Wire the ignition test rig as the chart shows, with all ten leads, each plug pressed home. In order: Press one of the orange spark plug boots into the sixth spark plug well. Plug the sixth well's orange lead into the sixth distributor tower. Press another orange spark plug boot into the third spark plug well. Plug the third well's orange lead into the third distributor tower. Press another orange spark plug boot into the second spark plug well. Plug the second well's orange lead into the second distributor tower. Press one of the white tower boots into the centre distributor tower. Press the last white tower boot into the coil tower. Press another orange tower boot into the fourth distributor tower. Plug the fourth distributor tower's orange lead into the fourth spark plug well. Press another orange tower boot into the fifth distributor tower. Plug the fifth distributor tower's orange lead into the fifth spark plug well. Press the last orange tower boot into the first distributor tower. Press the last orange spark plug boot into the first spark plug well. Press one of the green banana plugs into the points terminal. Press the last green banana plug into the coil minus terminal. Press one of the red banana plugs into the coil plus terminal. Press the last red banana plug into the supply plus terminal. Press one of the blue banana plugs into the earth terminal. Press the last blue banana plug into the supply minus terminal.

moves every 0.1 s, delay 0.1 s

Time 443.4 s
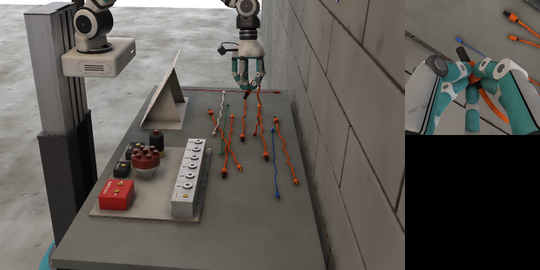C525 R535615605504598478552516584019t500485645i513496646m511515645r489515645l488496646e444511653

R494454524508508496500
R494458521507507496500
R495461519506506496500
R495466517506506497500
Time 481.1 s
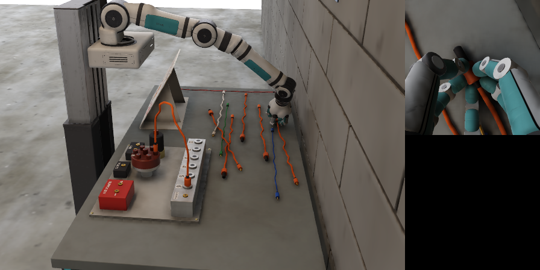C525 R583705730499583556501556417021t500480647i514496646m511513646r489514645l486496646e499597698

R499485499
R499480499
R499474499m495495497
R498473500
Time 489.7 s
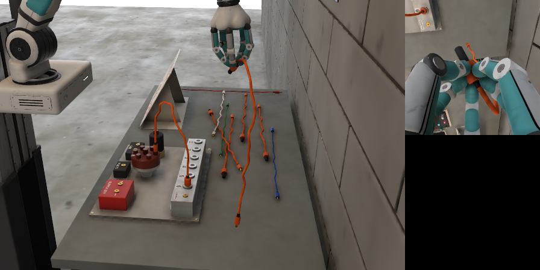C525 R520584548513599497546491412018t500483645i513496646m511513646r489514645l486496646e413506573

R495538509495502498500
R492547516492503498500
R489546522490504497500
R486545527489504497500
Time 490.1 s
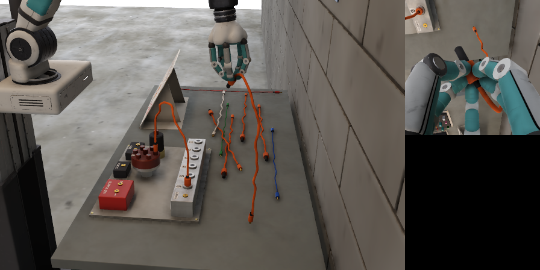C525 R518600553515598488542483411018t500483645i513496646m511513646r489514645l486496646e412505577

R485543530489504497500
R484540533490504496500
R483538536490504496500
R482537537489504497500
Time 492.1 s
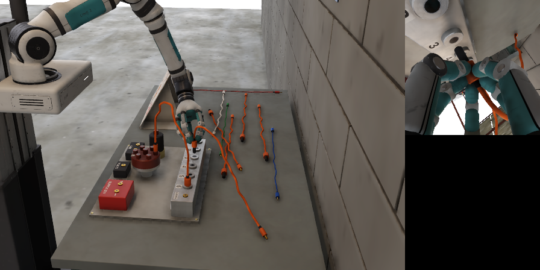C525 R490675613519565427512425436018t500483645i513496646m511513646r489514645l486496646e435546629

Ri493503496r505495497
Rt500504498i492503495m494493495r506494496l510503495
Rt500505498i490504495m493492495r506493496l511504494
R499499499
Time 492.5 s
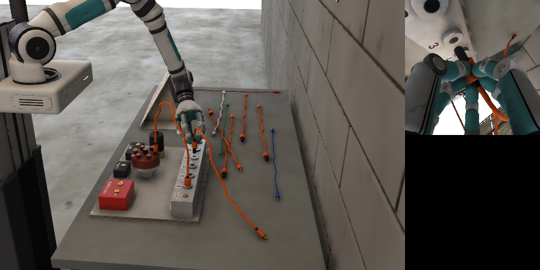C525 R490675613520566427513425435018t500483645i513495646m511513646r489514645l486496646e435545629

hold
Rt500504498i490504494r506492496l512504494
hold
Rt500504498r507492495
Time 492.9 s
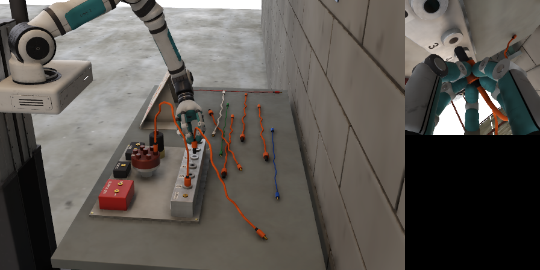C525 R490675613520566427513425435017t500485645i513495646m511513646r489513646l486496647e435545629

Rt500504498
hold
Ri489504494
hold
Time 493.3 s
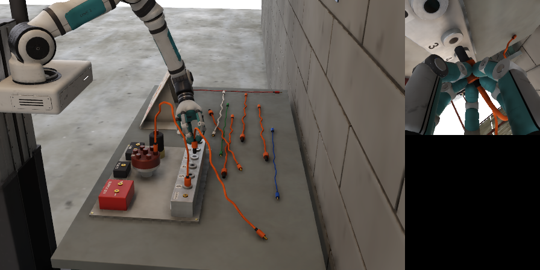C525 R490675613520566427513425435016t500485645i513495646m511513646r489513646l486496647e435545629

Rm492492494
hold
hold
hold
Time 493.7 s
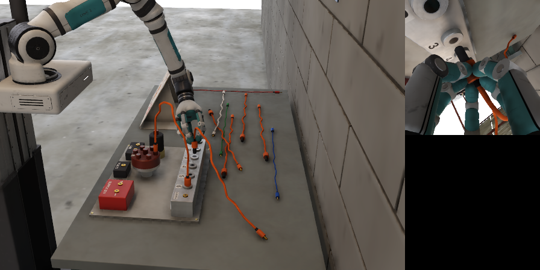C525 R490675613520566427513425435016t500485645i513495646m511513646r489513646l486496647e435545629

hold
hold
hold
hold
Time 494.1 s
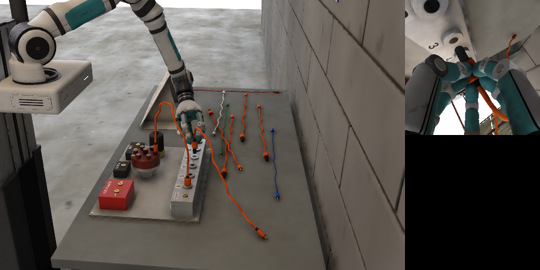C525 R490675613520566427513425435016t500485645i513495646m511513646r489513646l486496647e435545629

hold
hold
hold
R499502500500501499500
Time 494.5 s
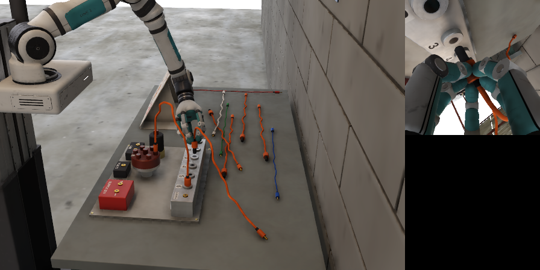C525 R490675613520566427513425435016t500485645i513495646m511513646r489513646l486496647e435545629

R499505501500502499500
R499505501
R499504500
R498504499
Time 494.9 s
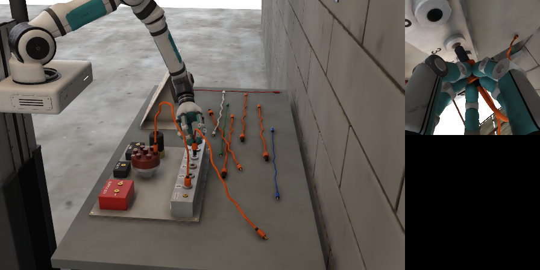C525 R490677613519566427511425435016t500485645i513495646m511513646r489513646l486496647e436548630

R499504499
R499503499
R499502499
R499504499t500504498m492491494l513504493
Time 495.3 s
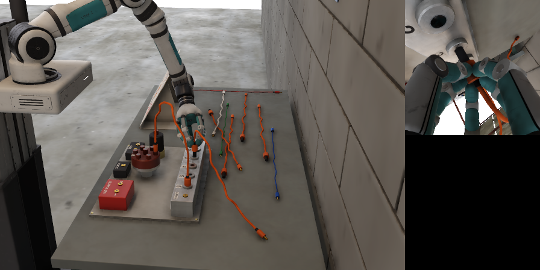C525 R490679613519566427511425435016t500486644i513495646m511513646r489513646l486496647e436549630

R499506499t500505497i487505492m491490493r508490493l514504491
R499507499t500504498i489505493m492491494r507492494l513504492
R499506499t500501500i492503496m494494496r505494497l510503495
R499507498r505495497l509502495
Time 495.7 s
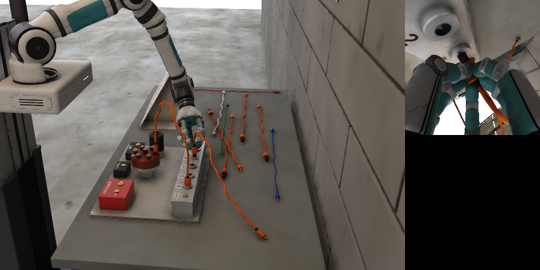C525 R490681613519565427511425435015t500487644i513495646m511512646r490513646l486496647e437551630

R499507498i491503495r505494496l510503494
R499507498i492503495r505494496l510503495
R499509497
R499510497i492502496
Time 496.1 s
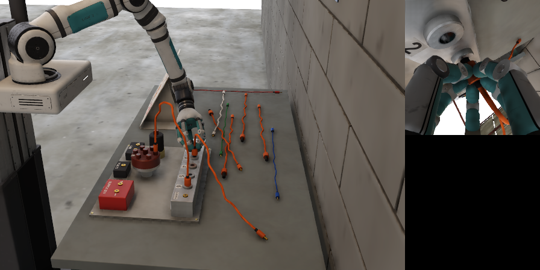C525 R490683613519565427511424436017t500487644i513497646m511514647r489515646l486497647e437553631

R499511497
R499508497
hold
hold
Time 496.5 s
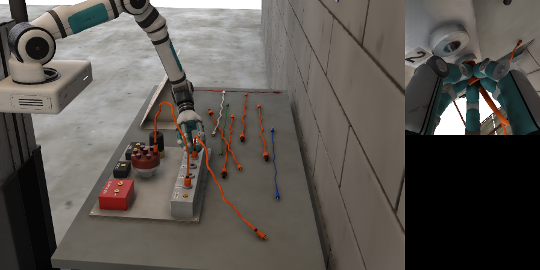C525 R490685614519565427511424436017t500488644i513497646m511514647r489515646l486497647e438555631

R499504497501500500500
hold
hold
hold
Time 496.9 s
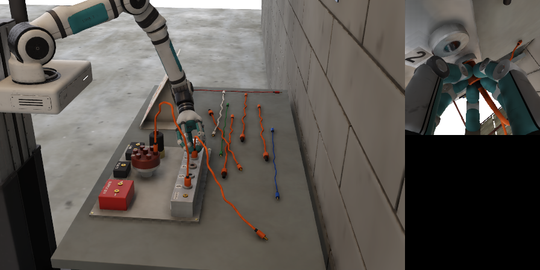C525 R490685614519565427510424436017t500488644i513497646m511514647r489515646l486497647e438555631

R499501498
R499499499t500498501i495501497m495495497r503495498l506500497
R499499499t500491502i504498499m500502499r499501499l497497499
R499499500t500486502i513496500m505508500r495507500l489495499
R498496503t500486501i514495500m506510500r494509500l487495499
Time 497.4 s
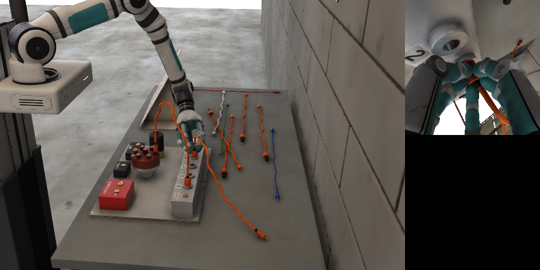C525 R490685613519565427511425435021t500482646i514495646m512514646r489515646l485496646e438554631

R497491508t500490501m505509500r494508501
R496487512m503504501r497504501l494498501
R495484515
R493481518t500500501
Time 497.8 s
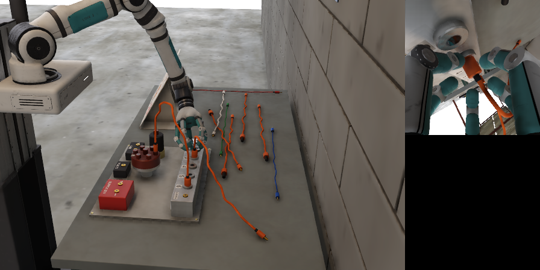C525 R489681618519566427511425435043t500470646i527491646m517524647r483524647l473491646e435551633

R493480520t500501500
R495487513
hold
hold
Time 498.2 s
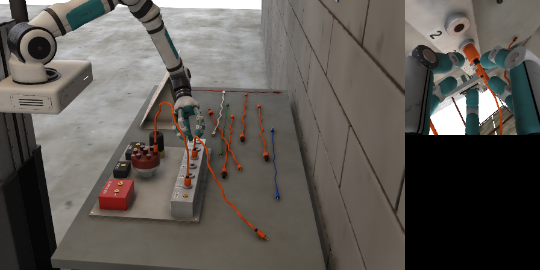C525 R487675625519566427511425435042t500471647i527491646m518524647r483524647l472491647e432548635

hold
hold
hold
R499486502501497502500t500503500i498501500m498498499r502497500l503501500
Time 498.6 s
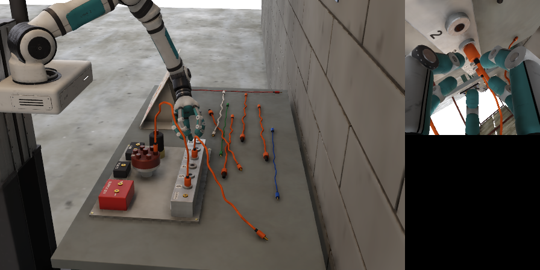C525 R487675624519566427511425435042t500471646i527491646m518524647r483524647l472491647e432548635

R499474504502493505500t500502499i497501499m497496498r503497498l504501498
R500471499502490509500t500506498i492503497m494492496r506492496l509503496
R502475493501489513500t500501500i499501500m499499500r501499500l501500500
R505477489501488515500t500502500i498501500m499499500r501498500l502501500
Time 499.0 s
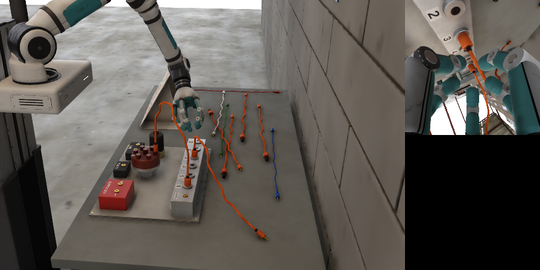C525 R488666625520569431525428436031t500475645i523493645m514518645r487519644l478493644e429540632

R506478487502488515500t500498501i503499502m502503502r498503502l497499502
R506479484502488514500i501499501
R507481483502488514500
R508484480502487514500
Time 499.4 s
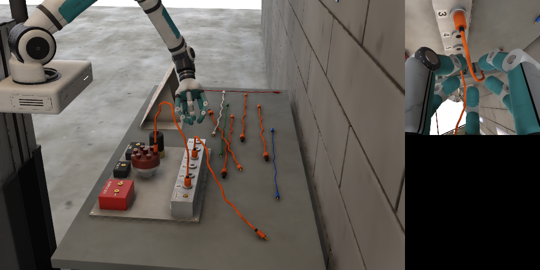C525 R491656619516576437555440442035t500474646i524492646m515521646r485521646l476492646e428529623

R510486478502487513500
R510489477502487513500
R510491476502487513500
R511492475502486513500
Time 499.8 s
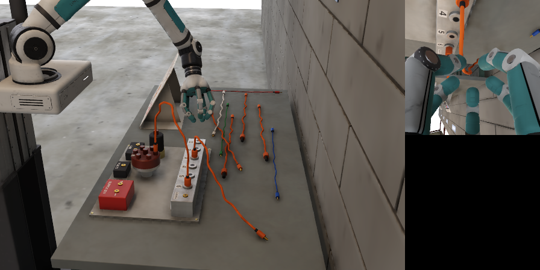C525 R496652609513580442576455453036t500474646i524492646m515521646r485521646l476492646e428524614

R511492474502486513500
R511494474503486512500
R511495475503485511500
R511496475502485511500
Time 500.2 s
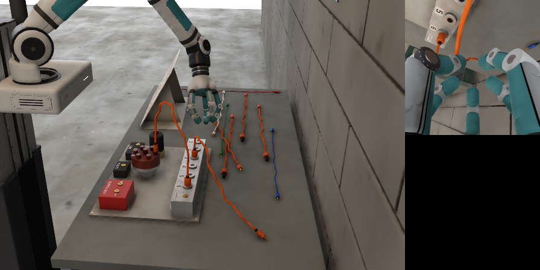C525 R500650600509584447590470468036t500474646i524492646m515521646r485521646l476492646e429523608

R511496474502484511500
R511497474503484510500
R512497474503484509500
R511497474503484509500
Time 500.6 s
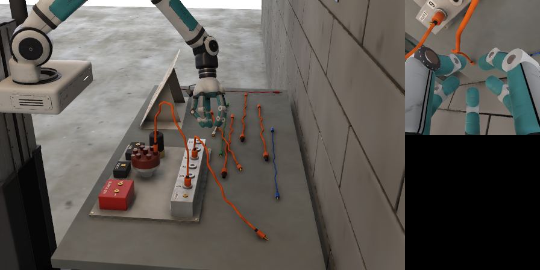C525 R506649589508588452598486489036t500474646i524492646m515521646r485521646l476492646e431522601

R511498474502483508500
R511498475502483508500
R511499475502482508500
R511499474502482507500
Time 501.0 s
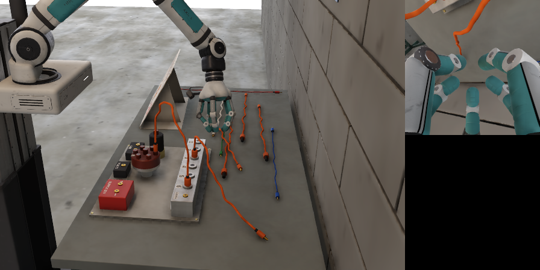C525 R512648578508590458598500518036t500474646i524492646m515521646r485521646l476492646e433522593

R510499474502482506500
R511499475502482506500
R511499475501482506500
R511500475501482505500
